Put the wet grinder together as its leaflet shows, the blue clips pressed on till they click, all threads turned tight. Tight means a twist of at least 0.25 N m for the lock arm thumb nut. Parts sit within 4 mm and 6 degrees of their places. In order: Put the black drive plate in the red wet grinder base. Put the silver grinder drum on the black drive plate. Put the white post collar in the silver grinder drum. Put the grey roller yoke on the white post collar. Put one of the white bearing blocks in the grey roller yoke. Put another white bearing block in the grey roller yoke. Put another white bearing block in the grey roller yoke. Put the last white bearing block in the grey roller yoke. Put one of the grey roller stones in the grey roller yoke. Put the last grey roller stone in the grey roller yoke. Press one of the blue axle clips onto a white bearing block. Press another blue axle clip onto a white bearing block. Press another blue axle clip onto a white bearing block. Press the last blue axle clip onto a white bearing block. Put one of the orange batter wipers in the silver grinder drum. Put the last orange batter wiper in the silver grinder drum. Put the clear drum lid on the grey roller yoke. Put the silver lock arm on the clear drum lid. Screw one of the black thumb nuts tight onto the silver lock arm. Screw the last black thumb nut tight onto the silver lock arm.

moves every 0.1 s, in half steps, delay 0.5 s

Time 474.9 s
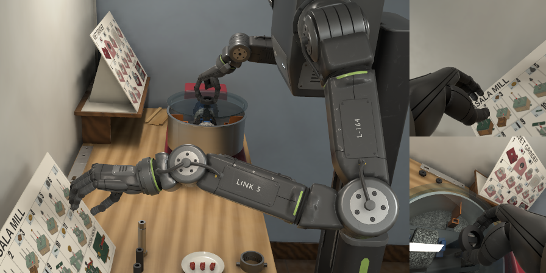C524 R508642638502600501412501548039t513512604i520565605m506564605r491536547l482536542e603596622 L453626447443582498582558503023t512478604i518443606m503443606r489442602l477441592e569611428

R500512500
R500512500
R500512500
R501514497
hold
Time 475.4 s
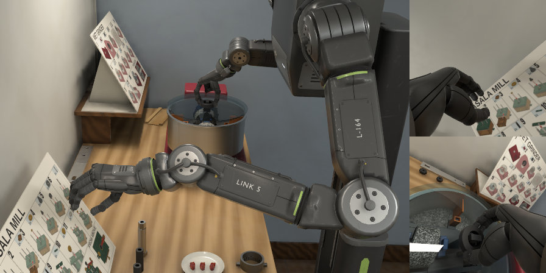C524 R508645638502600501412501548039t511512604i520565605m506564605r491536547l482536542e603597621 L453626447443582498582558503023t512478604i518443606m503443606r489442602l477441592e569611428

hold
R502502499
Rt505536488m499483494
hold
hold
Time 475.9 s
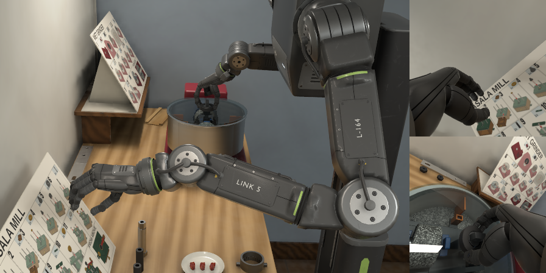C524 R508648638502600501412501548039t511512604i520565605m506564605r491536547l482536542e603598620 L453626447443582498582558503023t512478604i518443606m503443606r489442602l477441592e569611428

Rt504525495i499487498m500488497
Rt501506500i500497500m500497500
Rt500499500i500501500m500501500
Rt500499500i500502500m500501500
Rt500499500i500502500m500502500
R503500501t500498500i500503500m500502500
Rt501493499i499507500m500507500r500500501l500499501
Ri499511500m500511500r501497503l501497503
Rt501497500r500499504l500499503
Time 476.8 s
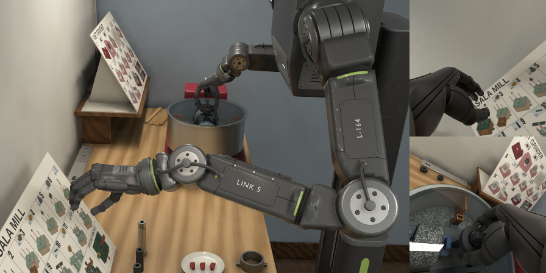C524 R508648637502600501412501547044t511510605i520566605m505566605r491536547l482536542e603598620 L453626447443582498582558503023t512478604i518443606m503443606r489442602l477441592e569611428

R500498500t501497500i500509499m500510499r500499503l501499505
Ri500501499m500507499r500500505
Rt501499500i500498500m500503500l500500503
Rm500496500r500500504
Rm500495501r500500502l500500501
Rm500496500
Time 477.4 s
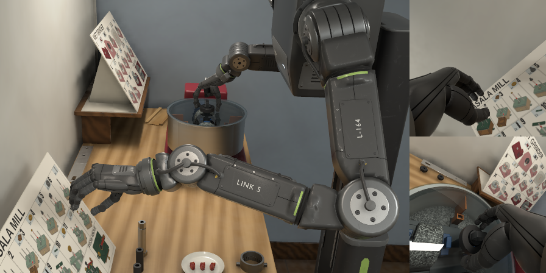C524 R508648638502600501412501548060t512504604i519577605m505576605r492534550l482534545e603598620 L453626447442582498582558503023t512478604i518443606m503443606r489442602l477441592e569611428

hold
Rm500499500
Rl500500501
hold
R499500498
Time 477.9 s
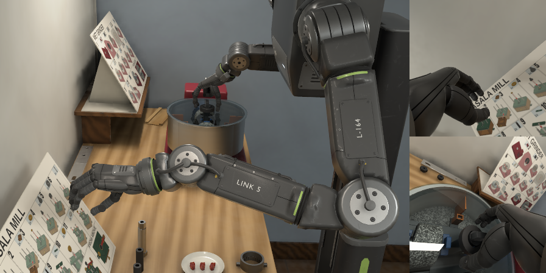C524 R508648638502600501412501548062t513502604i519577605m505577605r492534555l482533549e603598620 L453626447443582498582558503023t512478604i518443606m503443606r489442602l477441592e569611428

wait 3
R502486499
R502474499
R502470499
R500474500
R500484500
hold
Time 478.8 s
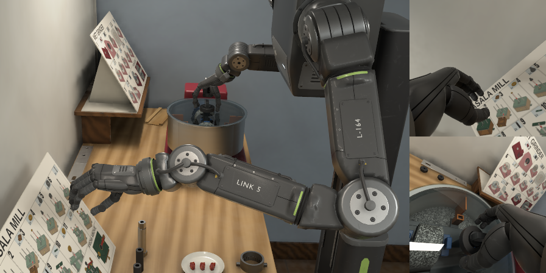C524 R508647637502600501412501548061t513502604i519576605m505576605r492534556l482533550e603598620 L453626447443582498582558503023t512478604i518443606m503443606r489442602l477441592e569611428

hold
hold
hold
Rt513507501i501507499m500503501r500500501
Rt537528496i502521493m500514500r500500514l501498504
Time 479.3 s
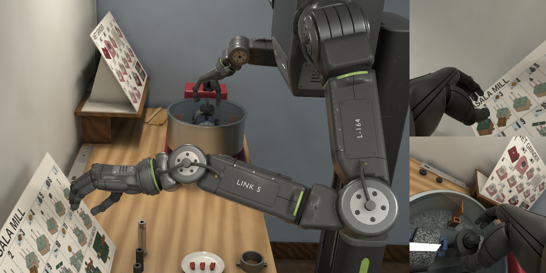C524 R508643637502600501412501548061t513502604i519576605m505576605r492534556l482533550e603597621 L453626447442582498582558503023t512478604i518443606m503443606r489442602l477441592e569611428

Rt547549482i502531487m499533495r497522540l497506525
Rt533564466i502531483m499541487r494566539l488537537
Rt500561462i501524483m498533485r493582514l482564520
Rt487540473i501512489r497564490l486563497
Rt485520487i500504496m499509492l495533489
Rt495504498i500497503m500497502r500508493l500510493
Rt495495507i501491509m500458516r501483510l501496503
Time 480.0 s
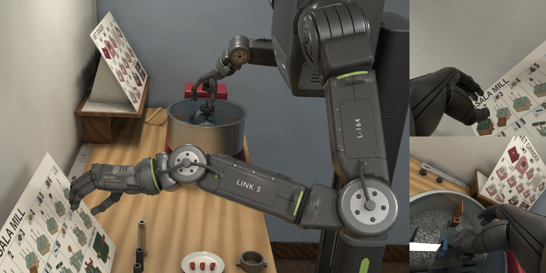C524 R508643637502600501412501548053t556535596i521601597m505599604r490541585l484534566e603597621 L453626447443582498582558503023t512478604i518443606m503443606r489442602l477441592e569611428

Rt491488513i502480515m501417500r504436510l506465511
Rt483484513i502482512m501419465r506416478l514436494
Rt483486509m500451451r505437451l514441469
Rt488492503i500493504l514469461
Ri500495503l506494475
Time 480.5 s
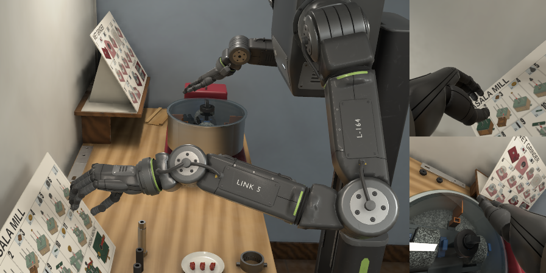C524 R508643637502600501412501548021t549585564i522616586m503622592r485617586l466598577e603597621 L453626447443582498582558503023t512478604i518443606m503443606r489442602l477441592e569611428

Rt498498501m500500494l500500490
R497498499t499498501r500500498l500500498
R486496494501496504500i500499500l500500498
R473494487502492506500
R470494484500490506500
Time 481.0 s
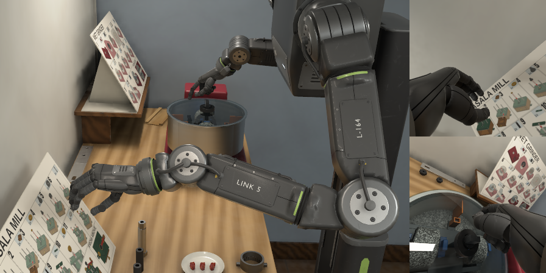C524 R508643637502600501412501548000t528567579i524595601m504533558r492531551l482531550e603597621 L453626447443582498582558503023t512478604i518443606m503443606r489442602l477441592e569611428

R472496486499492504500l500501499
R482498491501494504500
hold
hold
R502498499500500500500
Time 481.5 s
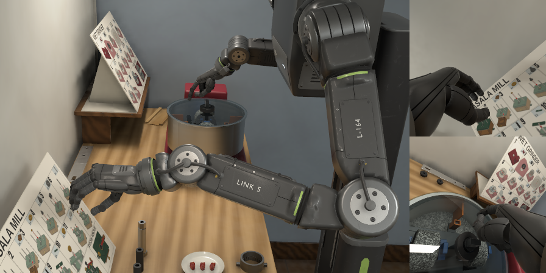C524 R505642636500600501411499545000t527566580i524592602m504533554r492531549l482531547e601598622 L453626447442582498582558503023t512478604i518443606m503443606r489442602l477441592e569611428

hold
hold
hold
B499497503
B498489510
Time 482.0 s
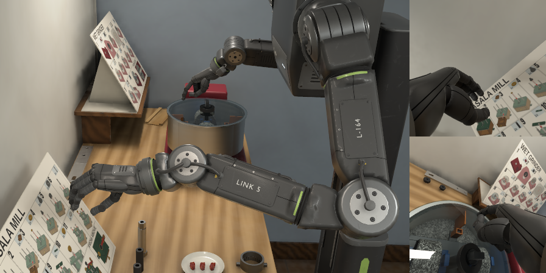C524 R502642635498600502409498542000t527565580i524592602m504533554r492531549l481532546e599599623 L453626447443582498582558503023t512478604i518443606m503443606r489442602l477441592e569611428

B496477521
B494466533
B492456543
B491447550
B491442555
B491440558
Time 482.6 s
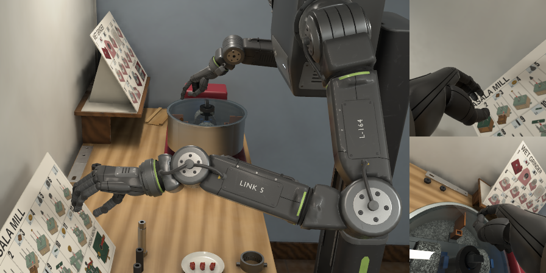C524 R500641635498600502408498540000t527565580i524592602m504533554r492531549l481532546e597598628 L456626446443582497582557505023t512478604i518443606m503443606r489442602l477441592e573611432

B491440558
B491442555
B492448550
B493456542
B494465533
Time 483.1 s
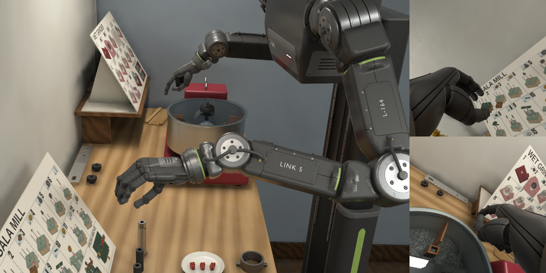C524 R482642650498600501402498520000t527565580i524592602m504533554r492531549l481532546e581598659 L478626457445582484579558522023t512478604i518443606m503443606r489442602l477441592e593611461

B495477522
B498489511
hold
hold
hold
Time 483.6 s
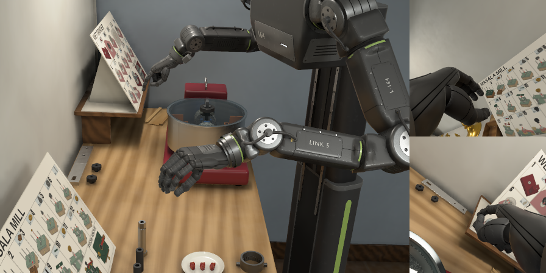C524 R465642659498600501400498504000t527565580i524592602m504533554r492531549l481532546e561599684 L492625467448582475574558534023t512478604i518443606m503443606r489442602l477441592e606611491

hold
hold
hold
hold
hold
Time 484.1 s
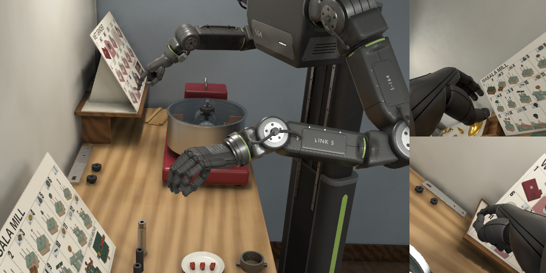C524 R464642658498600501400498503000t527565580i524592602m504533554r492531549l481532546e558599686 L493626466448582475574557535023t512478604i518443606m503443606r489442602l477441592e607611495

R484508482
R466520465
R441540447
R422558439
R412576442499496503500
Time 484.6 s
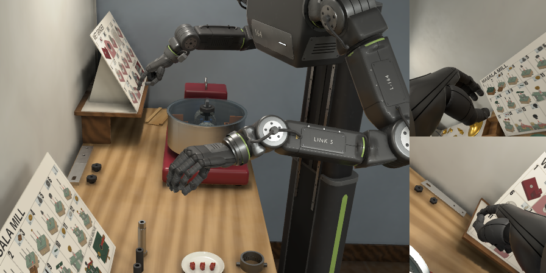C524 R464642658498600501400498503000t527565580i524592602m504533554r492531549l481532546e558598686 L493626467448582475574558535023t512478604i518443606m503443606r489442602l477441592e607611495

R409588449499494504500
R409598457499492504500
R409602464500492506500
R409604464499492504500
R408602462
